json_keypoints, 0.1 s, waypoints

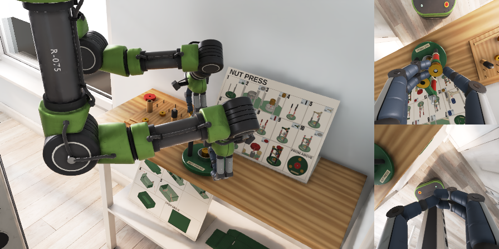R 422 -256 177, 0 0 -100, -28 -96 0, 0, tips 0 -4 128, 12 4 130, -12 5 130. L 514 10 202, 0 0 -100, 12 99 0, 23, tips 0 21 145, 12 -20 146, -12 -20 146. Base. Camera -32 -770 770, 47 69 -55, 85 -52 7
{"right": {"points": [421.2, -256.0, 296.9, 424.5, -245.9, 177.0, 418.8, -265.1, 176.9], "thumb": [0.0, -4.2, 128.1], "index": [11.5, 3.8, 130.4], "middle": [-11.5, 5.4, 130.4]}, "left": {"points": [513.9, 9.8, 321.6, 516.7, 31.7, 201.6, 511.4, -11.3, 201.5], "thumb": [0.0, 20.5, 144.7], "index": [11.5, -19.8, 146.4], "middle": [-11.5, -19.9, 146.0]}, "base": [0.0, 0.0, 0.000]}

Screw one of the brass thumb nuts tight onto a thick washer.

{"right": {"points": [422.3, -255.5, 297.0, 424.8, -245.8, 177.0, 419.2, -265.0, 177.0], "thumb": [0.0, -3.8, 128.1], "index": [11.5, 2.6, 130.2], "middle": [-11.5, 4.8, 130.1]}, "left": {"points": [514.6, 9.2, 321.6, 516.8, 28.8, 201.7, 511.9, -9.1, 201.5], "thumb": [0.0, 16.9, 145.3], "index": [11.5, -14.8, 146.4], "middle": [-11.5, -20.9, 147.0]}, "base": [0.0, -0.1, 0.000]}
